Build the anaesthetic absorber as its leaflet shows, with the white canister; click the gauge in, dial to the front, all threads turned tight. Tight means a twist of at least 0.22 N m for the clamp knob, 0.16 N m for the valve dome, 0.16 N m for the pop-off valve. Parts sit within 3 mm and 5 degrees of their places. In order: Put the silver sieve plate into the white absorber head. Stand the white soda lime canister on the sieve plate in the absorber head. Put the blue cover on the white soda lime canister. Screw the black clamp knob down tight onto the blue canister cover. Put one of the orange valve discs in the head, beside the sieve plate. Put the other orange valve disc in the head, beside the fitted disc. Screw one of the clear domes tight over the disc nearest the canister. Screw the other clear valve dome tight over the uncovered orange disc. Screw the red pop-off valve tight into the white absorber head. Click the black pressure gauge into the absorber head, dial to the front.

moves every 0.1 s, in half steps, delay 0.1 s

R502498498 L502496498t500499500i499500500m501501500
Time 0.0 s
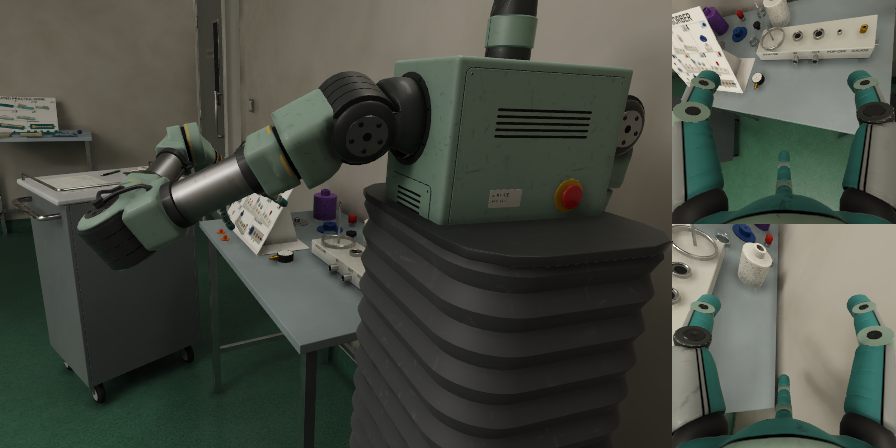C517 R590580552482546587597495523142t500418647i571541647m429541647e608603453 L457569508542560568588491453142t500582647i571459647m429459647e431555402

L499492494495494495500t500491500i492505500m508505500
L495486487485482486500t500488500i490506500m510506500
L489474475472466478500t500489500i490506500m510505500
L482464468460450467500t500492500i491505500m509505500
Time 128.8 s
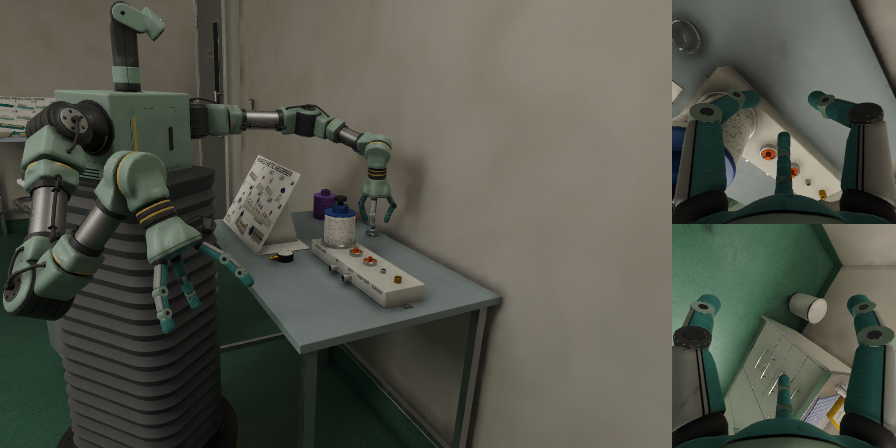C517 R452592420550585481545456422142t500418647i571541647m429541647e377595429 L538607610504599514594492532062t500539647i534480646m466480646e477531634

L436518631503478495500
L421522617502484496500
L406524598503488499500
L391526574504490500500
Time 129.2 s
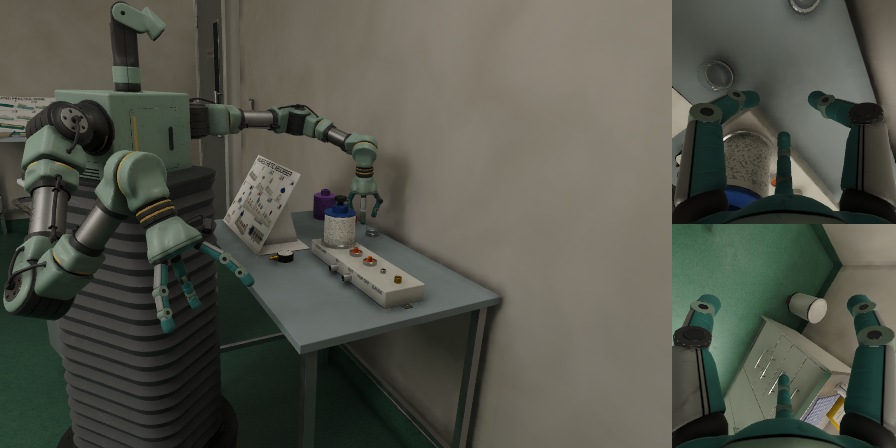C517 R452592421550585481545456422142t500418647i571541647m429541647e377595429 L526611632505599516589489544062t500539647i534480646m466480646e463533654

L382526549507492504500
L382526527506494505500
L393526510506496505500
L419530500504496505500
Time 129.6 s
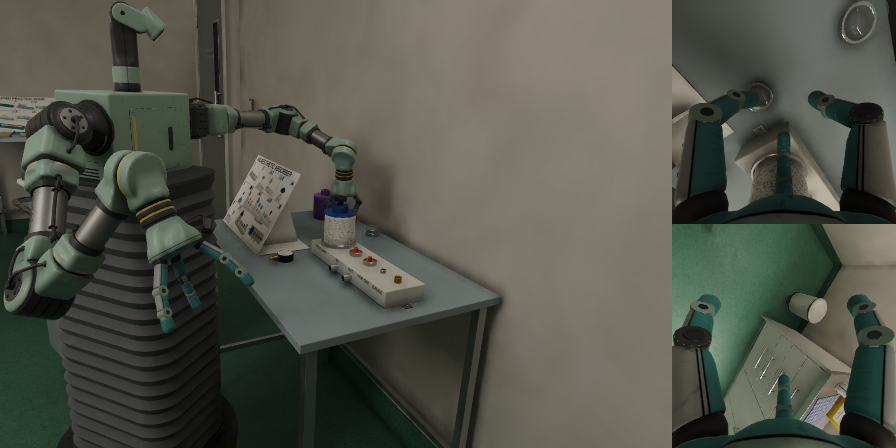C517 R452592421550585481545456422142t500418647i571541647m429541647e377595430 L511615639503598519588489546062t500539647i534480646m466480646e454534663

L445536496
L470534498503498504500e504506497
Le507500495
hold
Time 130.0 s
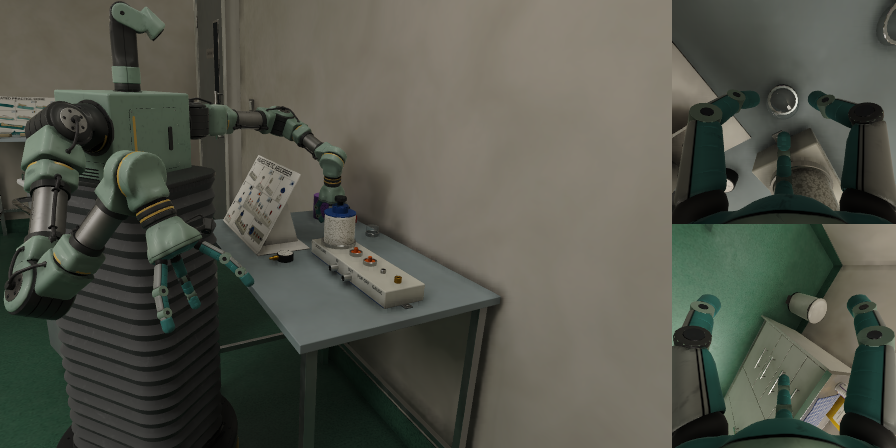C517 R452592421549585481545456422142t500418647i571541647m429541647e377595430 L502621639500598521587490547062t500539647i534480646m466480646e450535666

L496500498500500500500
hold
hold
hold
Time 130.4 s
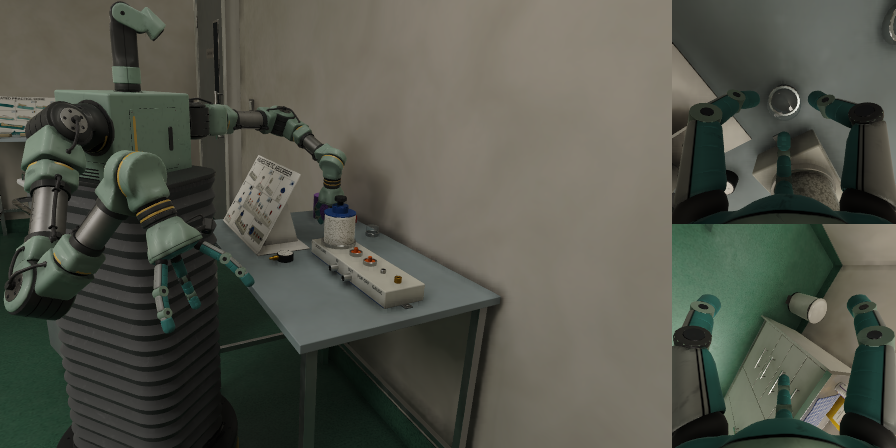C517 R452592421549585481545456422142t500418647i571541647m429541647e377595430 L502622639500598521587490547062t500539647i534480646m466480646e450535666

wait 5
L496516498
L497536496
L497550496
L498548499
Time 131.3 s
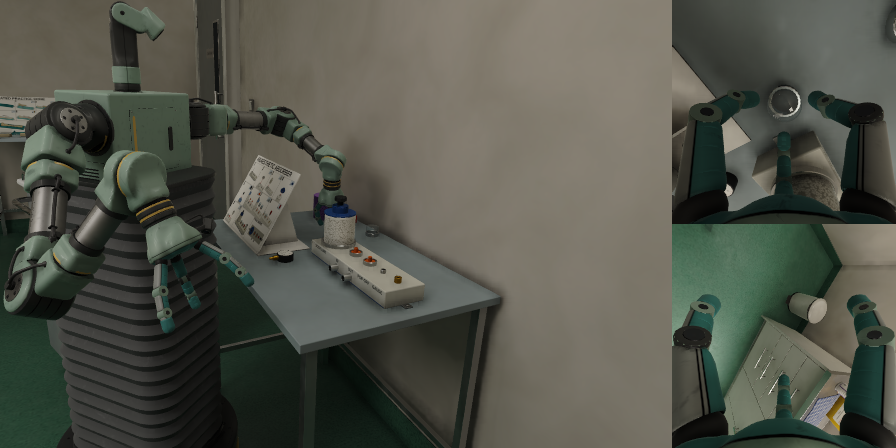C517 R452592421550585481545456422142t500418647i571541647m429541647e377595430 L502625638500598521587490547062t500539647i534480646m466480646e452537665

L498534499
hold
hold
Lt500496500i497502500m503502500
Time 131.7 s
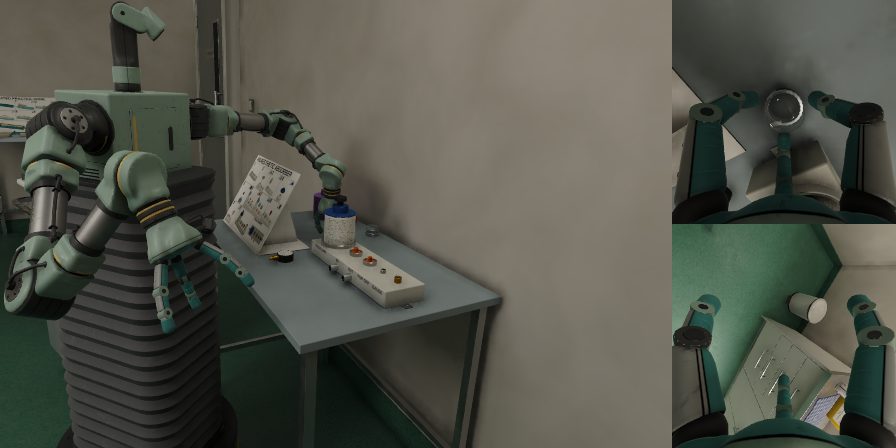C517 R452592421549585481545456422142t500418647i571541647m429541647e377595430 L502631638500598521587490547062t500539647i534480646m466480646e453538664

Lt500495500i496502500m504502500
Lt500495500i496502500m504502500
Lt500495500i496502500m504502500
Lt500495500i496502500m504502500
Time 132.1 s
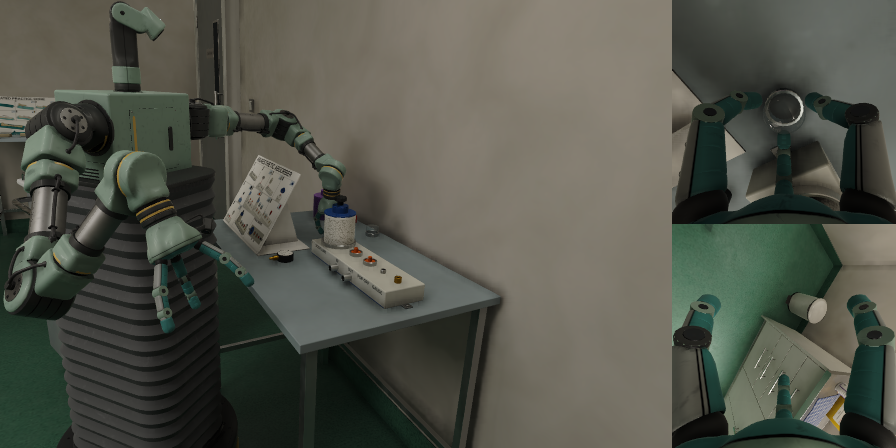C517 R452592421549585481545456422142t500418647i571541647m429541647e377595430 L502631638500598521587490547054t500534647i531482646m470482646e453538664

Lt500495500i496502500m504502500
Lt500495500i496502500m504502500
Lt500498500i498501500m502501500
Lt500495498i493505498m507505498
Lt500491496i488508495m512508495
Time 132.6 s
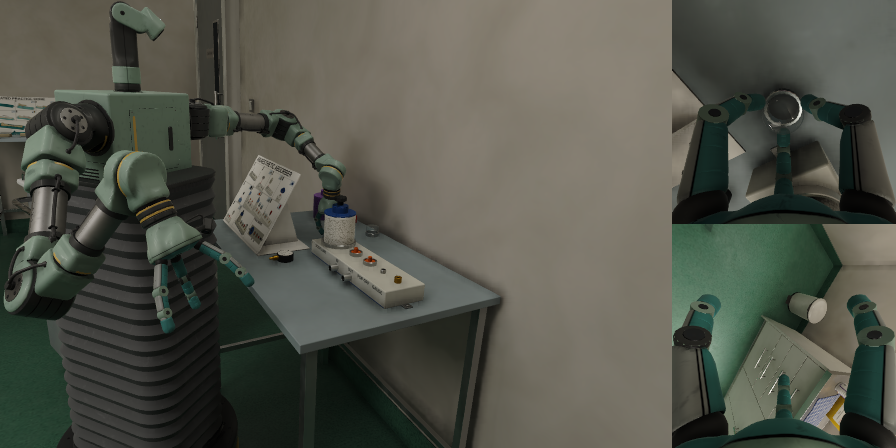C517 R452592421549585481545456422142t500418647i571541647m429541647e377595430 L502631638500598521587490547047t500530647i528483647m472483647e453538664

Lt500489496i486509494m514509494
Lm513508495
Lm513507495
hold
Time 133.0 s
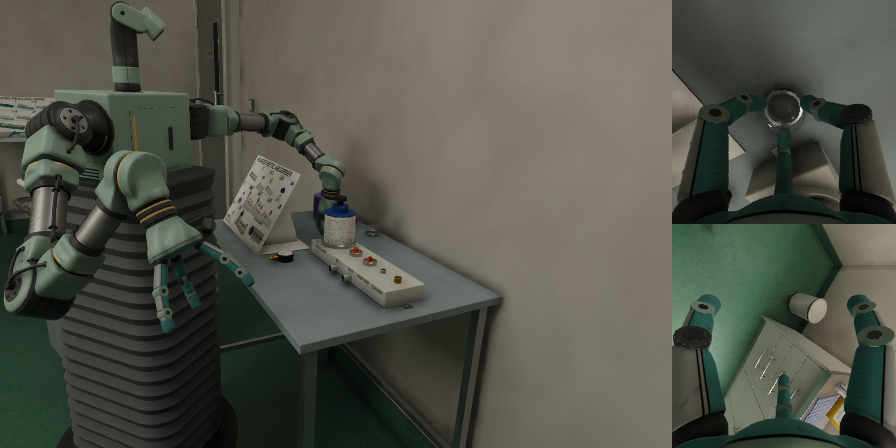C517 R452592421549585481545456422142t500418647i571541647m429541647e377595430 L502631638500598521587490547045t500530646i527484646m473485646e453538664

hold
L498476499
L503454499
L515438497
L531434496498498499500
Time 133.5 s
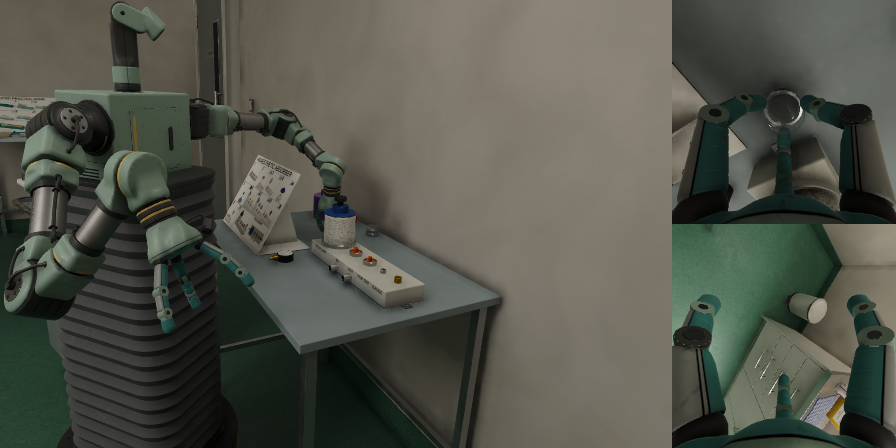C517 R452592421549585481545456422142t500418647i571541647m429541647e377595430 L502627638500598521587490547045t500530646i527484646m473485646e452538665

L561436491
L587436484497496501500
L605436471497494501500
L611436456496494503500e581478418
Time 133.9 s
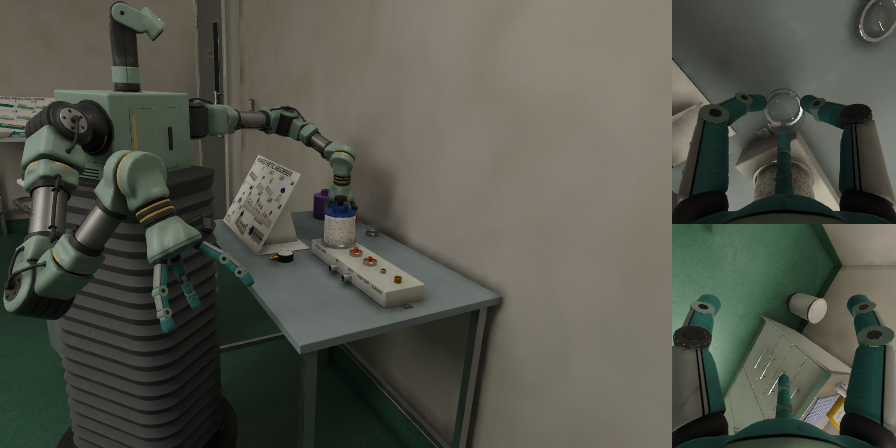C517 R452592421550585481545456422142t500418647i571541647m429541647e377595430 L512618637500598519587490549045t500530646i527484646m473485646e455535662

L607440438498494504500e584476399
L600444421498494504500
L588450404501492503500
L575454390501490503500
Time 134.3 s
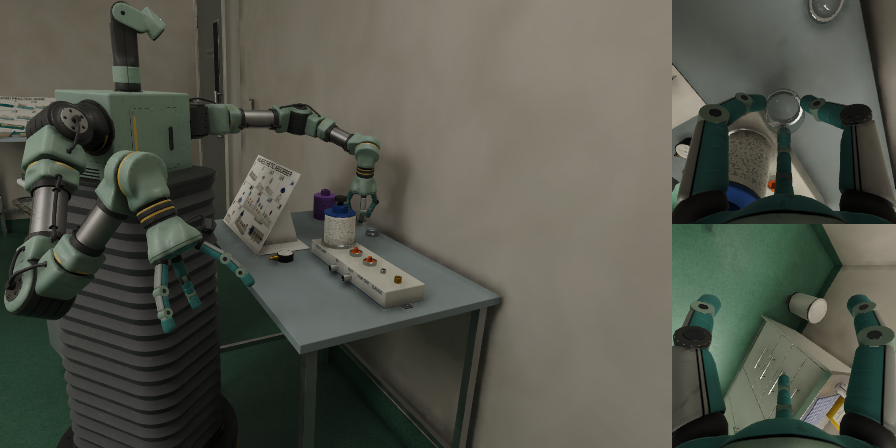C517 R452592421549585481545456422142t500418647i571541647m429541647e377595430 L531608625497598518585493553045t500530646i527484646m473485646e471531644

L561462378503488504500
L545468370503484504500
L525476366504482502500
L505482365504478502500
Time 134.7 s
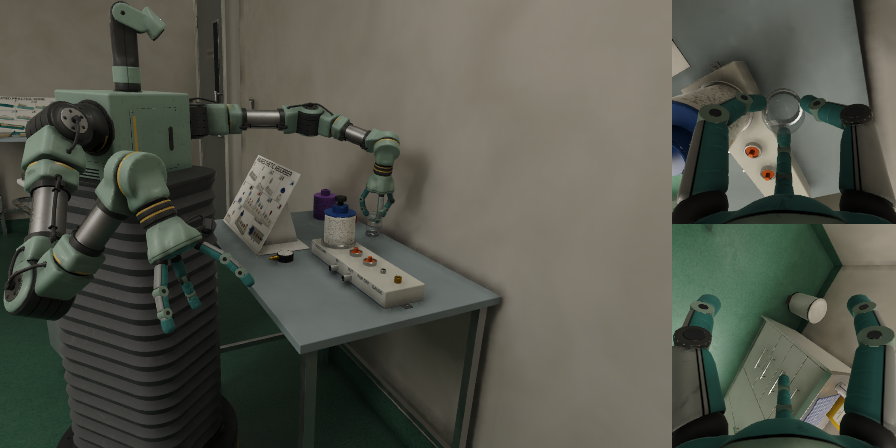C517 R452592420549585481545456422142t500418647i571541647m429541647e377595430 L540603608493598519581495558045t500530646i527484646m473485646e479530628

L482488371503472499500
L461494380504468497500
L441502397503464495500
L425508414503462495500
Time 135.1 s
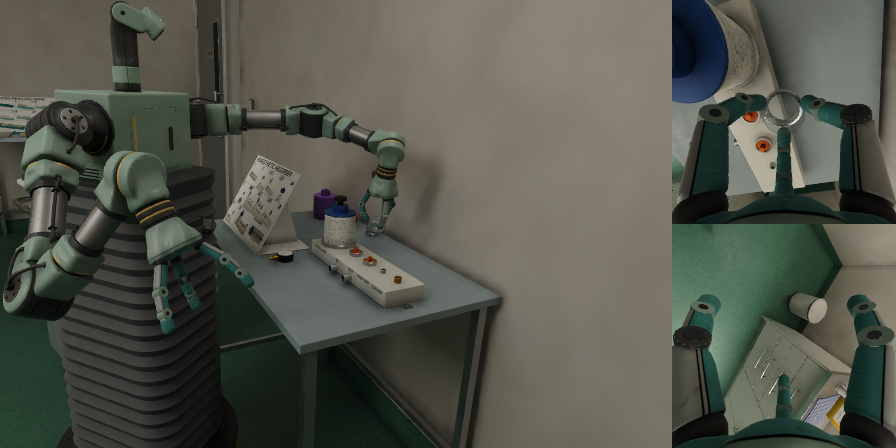C517 R452592420549585481545456422142t500418647i571541647m429541647e377595429 L536602586491598519570493571045t500530646i527484646m473485646e484529613

L422514437501462494500
L428518456501466494500
L447528472500476496500
L467534485499486497500
